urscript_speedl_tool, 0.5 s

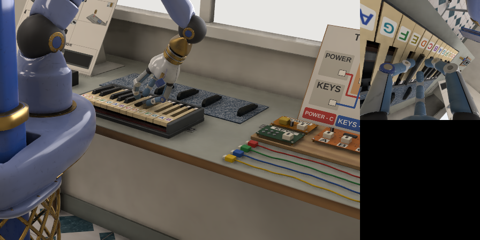R -70 542 1606, -48 84 26, -68 -54 49, 25, tips 0 -21 147, 18 10 147, -18 10 147. Base. Camera 611, 2 35 94, 100 -5 0

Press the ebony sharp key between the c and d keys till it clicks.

speedl(in_tool([-0.001, 0.002, 0.008, 0.00, 0.00, 0.00]), a=5)
rq_move(223)
set_thumb([0.000, 0.011, 0.000])
set_index([-0.011, -0.006, 0.001])
set_middle([0.010, -0.006, 0.001])
set_base([0.000, 0.000, 0.000])
